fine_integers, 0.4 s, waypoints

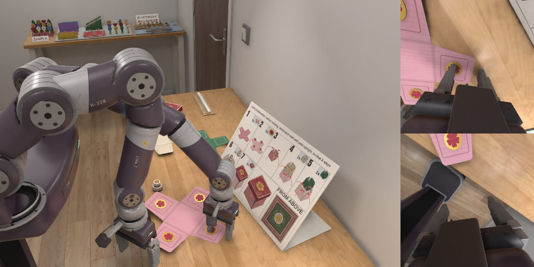R 289 -150 87, -1 0 -100, 76 -65 0, 94. L 529 -49 15, -1 0 -100, 77 -64 -1, 52. Base. Camera 357 -742 835, 14 83 -55, 99 -17 -1
28867,-14957,8718,28550,13102,-111,9352,52860,-4943,1475,-28375,-13313,83,5246,0,0,0

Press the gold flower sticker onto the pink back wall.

28946,-15020,8779,28479,13232,-134,9353,52860,-4943,2475,-28424,-13337,62,5235,-38,-52,-3
